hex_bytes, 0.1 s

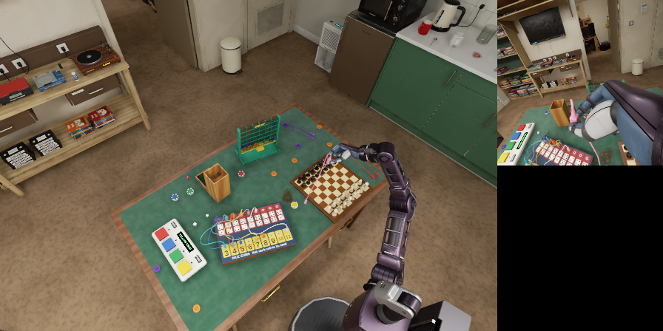R 333 910 688, -76 57 -30, -37 0 93, 2, tips 12 29 104, 14 50 105, 6 37 55, -9 36 49, -18 35 44. Base. Camera 1472, 0 81 59, 100 0 0

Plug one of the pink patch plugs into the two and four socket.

800800800800800800FFF800800800800800800800800800800800800800800800800800800
